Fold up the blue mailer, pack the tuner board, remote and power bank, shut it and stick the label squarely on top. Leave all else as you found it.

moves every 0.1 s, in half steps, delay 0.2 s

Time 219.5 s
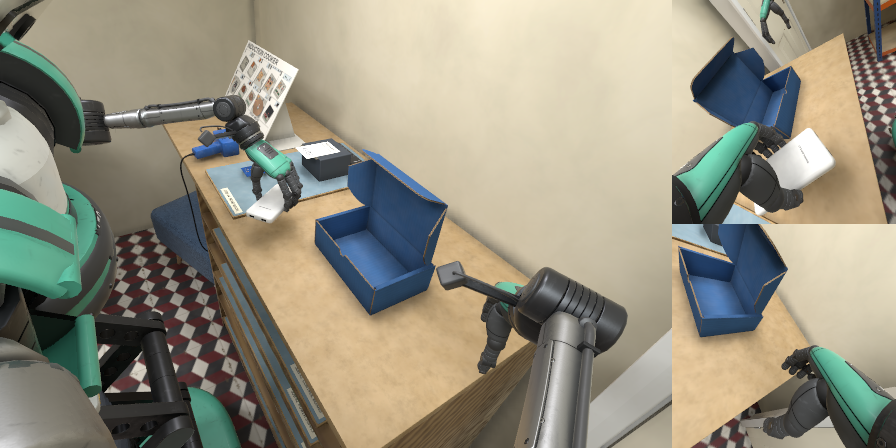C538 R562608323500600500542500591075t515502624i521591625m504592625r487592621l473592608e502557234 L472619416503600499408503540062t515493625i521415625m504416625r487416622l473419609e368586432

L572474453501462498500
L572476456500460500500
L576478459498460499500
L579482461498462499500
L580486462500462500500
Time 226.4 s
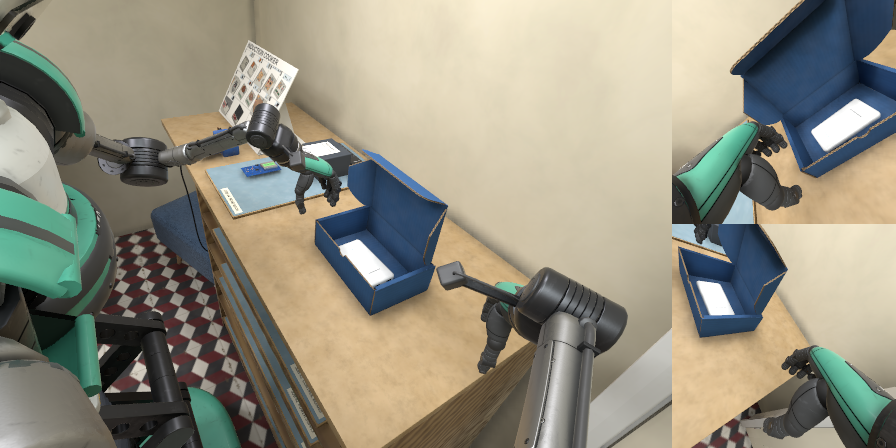C538 R562608323500600500542500591075t515502624i521591625m504592625r487592621l473592608e502557234 L495614413502600500413502450059t515488624i521415625m504414625r487413622l473411609e397600423

L493488593i500501500m500503500r500502500e481472526
L497492588500500503500
L498496556
L501496521
hold
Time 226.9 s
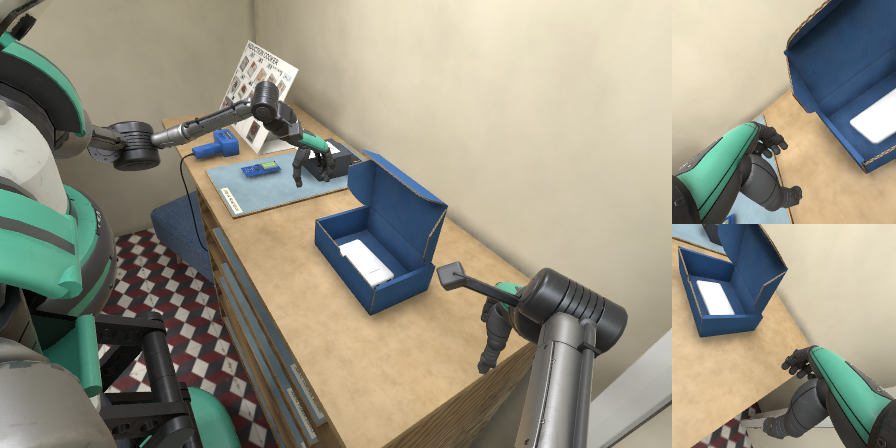C538 R562608323500600500542500591075t515502624i521591625m504592625r487592621l473592608e502557234 L493612434500600499413500450057t515489624i521417626m504417625r488416622l473414609e392595429

hold
hold
hold
B500502498
L498500499 B499510492
B498521482
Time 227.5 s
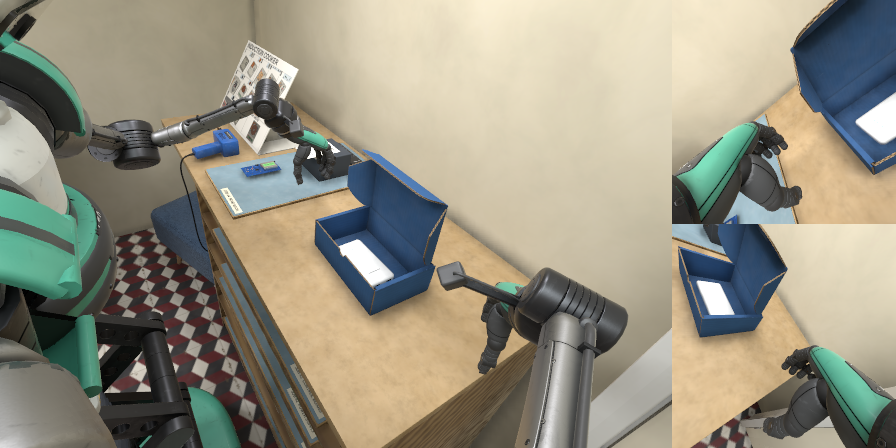C538 R562608323500600500542500591075t515502624i521591625m504592625r487592621l473592608e502557234 L493612435500600500413500450057t515489624i521417626m504417625r488416622l473414609e392595429

B497532473
B497541465
B497549459
B497555454
B497558451
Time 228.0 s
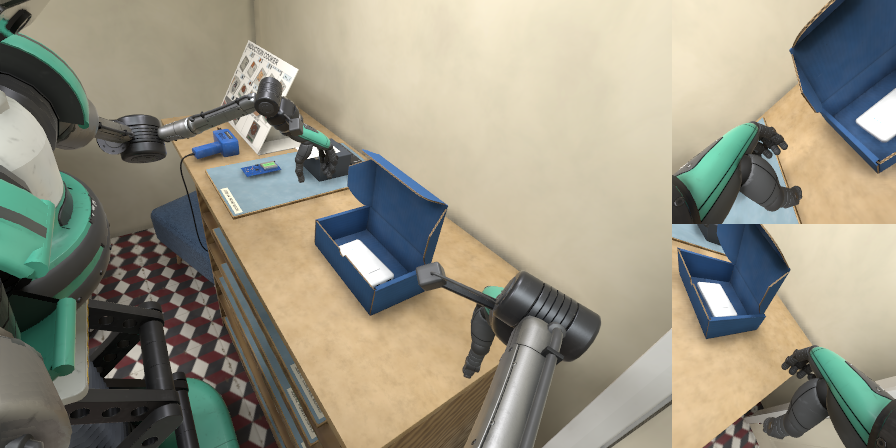C538 R554608321500600500550500587075t515502624i521591625m504592625r487592621l473592608e484557238 L494612438500600500409500458057t515489624i521417626m504417625r488416622l473414609e394595443

B497559450
B497558451
B497554454
B497548459
B497539466
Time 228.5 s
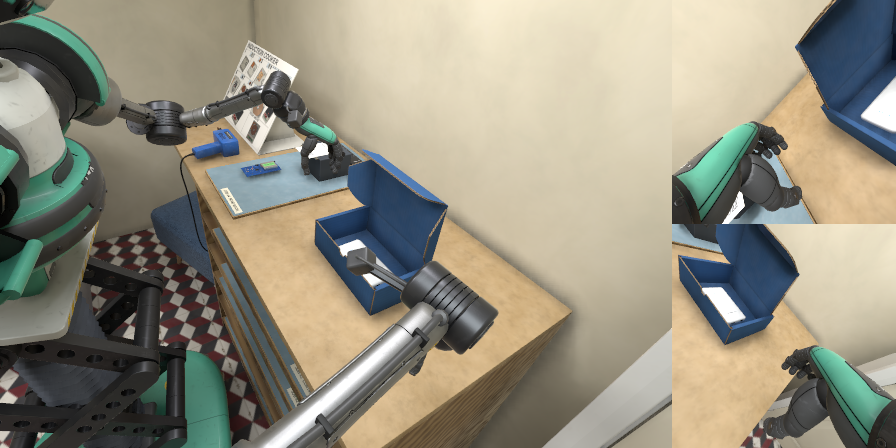C538 R537608320500600500564500577075t515502624i521591625m504592625r487592621l473592608e453557250 L498612446500600500404500474057t515489624i521417626m504417625r488416622l473414609e400595468

B498530474
B498519483
hold
hold
hold
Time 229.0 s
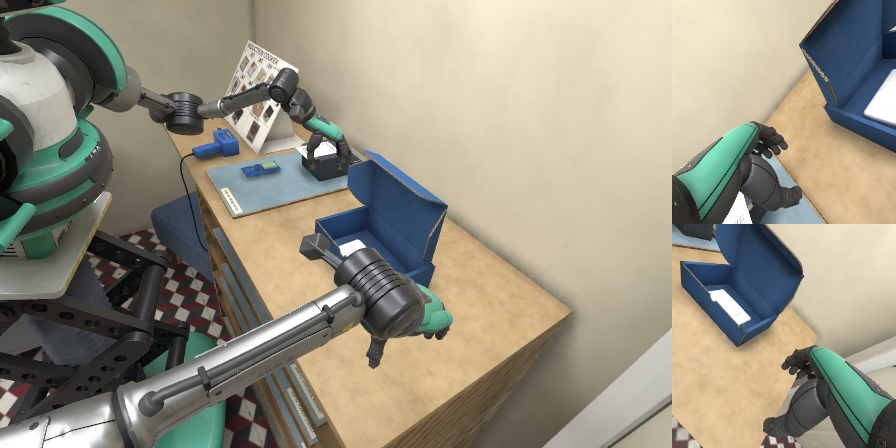C538 R527608321500600500571500570075t515502624i521591625m504592625r487592621l473592608e439557258 L501612449500600499401500483057t515489624i521417626m504417625r488416622l473414609e405595479

hold
hold
hold
L506502543498492499500
L515504582498484499500
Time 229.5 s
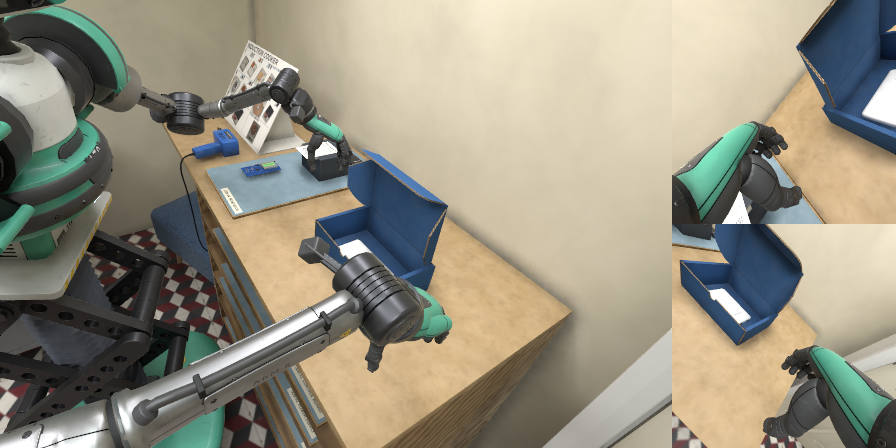C538 R527608320500600500571500570075t515502624i521591625m504592625r487592621l473592608e440557257 L501612449500600500401500483057t515489624i521417626m504417625r488416622l473414609e404595478

L525500606497480500500
L530494605497480500500
L534488603497480497500
L536488602500482497500
L537486600500482497500
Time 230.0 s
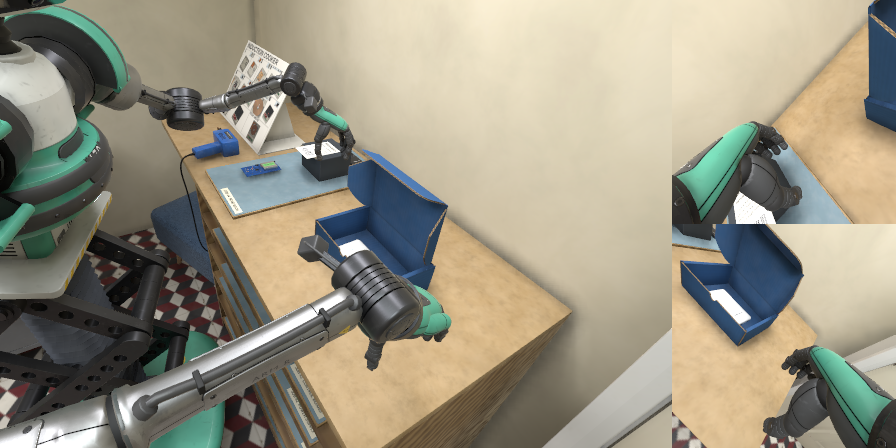C538 R527608320500600500571500570075t515502624i521591625m504592625r487592621l473592608e440557257 L506612470500600497405499470057t515489624i521417626m504417625r488416622l473414609e404591481

L538488601501482498500
L538494601501484498500
L537502600501486498500
L528518598504486498500
L521534595504488498500
